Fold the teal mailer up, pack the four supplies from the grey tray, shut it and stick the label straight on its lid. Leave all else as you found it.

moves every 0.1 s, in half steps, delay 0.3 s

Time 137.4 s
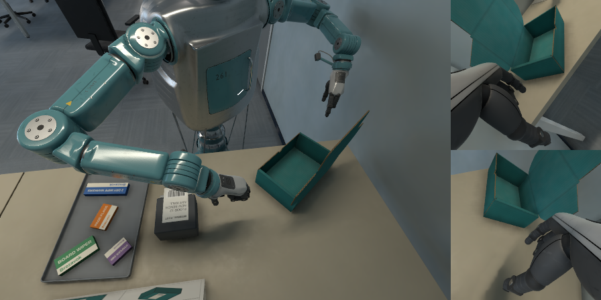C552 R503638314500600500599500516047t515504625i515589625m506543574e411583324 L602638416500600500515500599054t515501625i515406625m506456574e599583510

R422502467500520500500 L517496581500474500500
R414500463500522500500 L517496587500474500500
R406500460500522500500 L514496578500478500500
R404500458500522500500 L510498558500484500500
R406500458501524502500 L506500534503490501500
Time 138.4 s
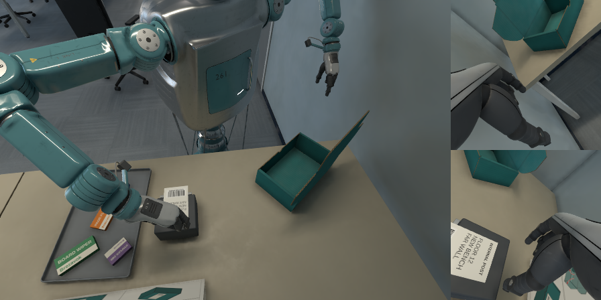C552 R462638296500600500598500481047t515504625i515589625m506543574e389561341 L606636445500600500484500599054t515501625i515406625m506456574e587538517

R408500459500522500500
R411500460500522500500
R424500468500520500500
R448500479500514500500
R472500487
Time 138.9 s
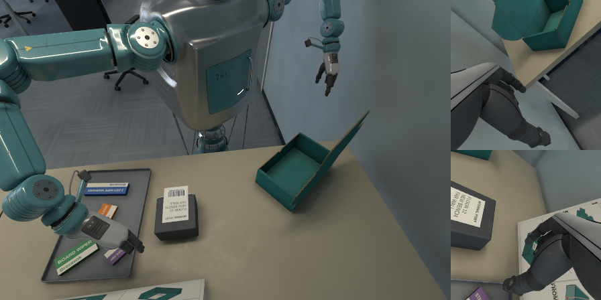C552 R437638284500600500591500460047t515504625i515589625m506543574e385557347 L606636446500600500485500599054t515501625i515406625m506456574e587538517

R490500495501502502500
hold
hold
hold
hold
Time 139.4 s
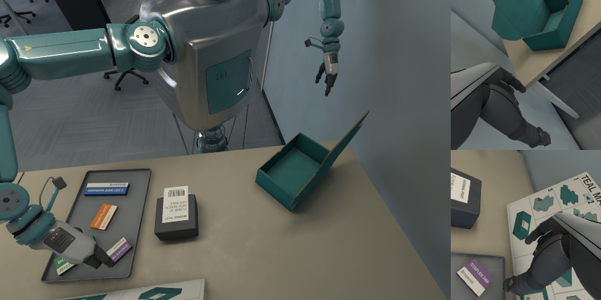C552 R424638279500600500587500450047t515504625i515589625m506543574e384557349 L606636445500600500485500599054t515501625i515406625m506456574e587538517

hold
L500498500
R499500503 L498498501
hold
R500498500
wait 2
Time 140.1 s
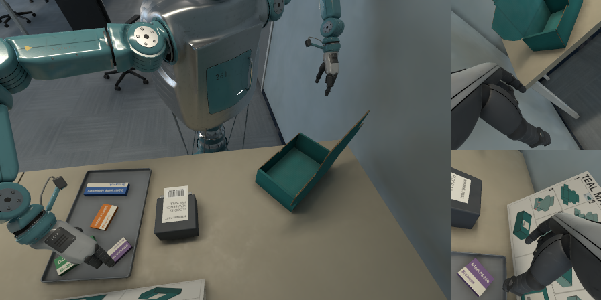C552 R424638279500600500587500450047t515504625i515589625m506543574e384557349 L606636446500600500485500599054t515501625i515406625m506456574e587537517

Lt500501500i501498500m500500504
Lt500505500i503494500m499498521
Lt500509499i505490499m498478542
Lt500510499i505491499m498445545
Li503494499m499446530
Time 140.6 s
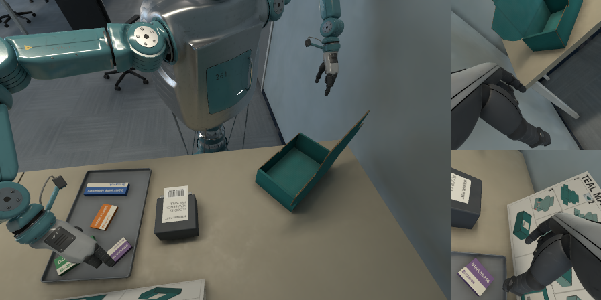C552 R424638279500600500587500450047t515504625i515589625m506543574e384557349 L606636446500600500485500599055t515501625i515405626m506457577e587537517

Lt500503499m500460510
Lm500481500
hold
hold
Rt500499500i501503501m500500504
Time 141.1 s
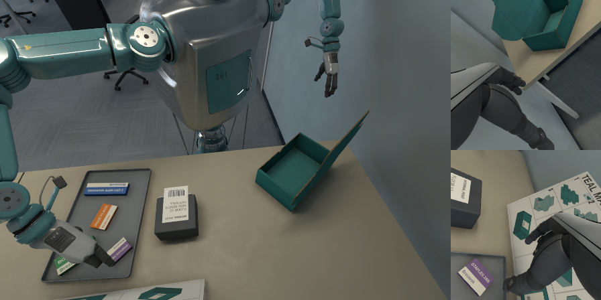C552 R424638279500600500587500450047t515504625i515589625m506543574e384557349 L606636446500600500485500599096t515512623i521394624m504400626e587537517

Rt500494500i502508501m499502520
Rt500488500i504513500m498522542
Rt500486498i505513498m498555545
Rt500490498m499554530
Rm500539510
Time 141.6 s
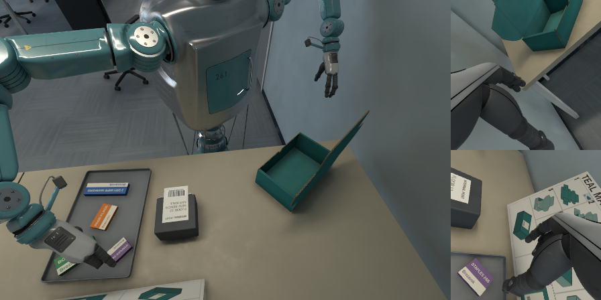C552 R424638279500600500587500450053t515501625i516595626m506543587e384557349 L606636446500600500485500599096t515512623i521394624m504394625e587537517

Rm500520500
Rt500499500
hold
hold
hold
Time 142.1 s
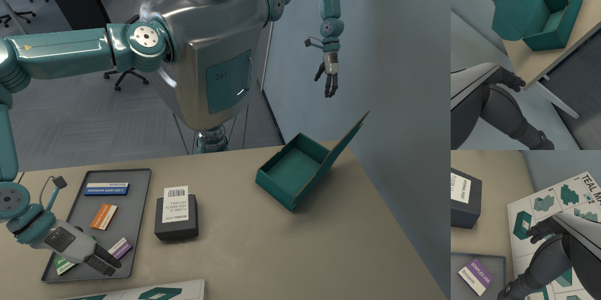C552 R424638279500600500587500450096t515488623i521606624m504603626e384557349 L606636446500600500485500599096t515512623i521394624m504394625e587537517

B500501496
B500503485
B501505468
B501508453
B502510442
